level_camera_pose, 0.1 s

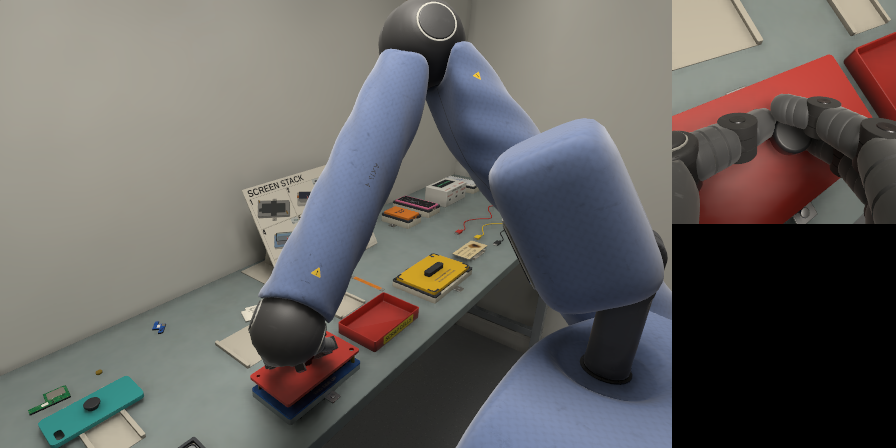R -71 557 692, 4 70 71, 93 -28 23, 8, tips 0 -17 175, 15 0 171, -15 27 179. Base. Camera 632, 0 39 92, 100 1 0
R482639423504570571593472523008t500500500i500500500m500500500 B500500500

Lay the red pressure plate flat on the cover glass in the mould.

R483640422505570571593471522000t500519492m500466486
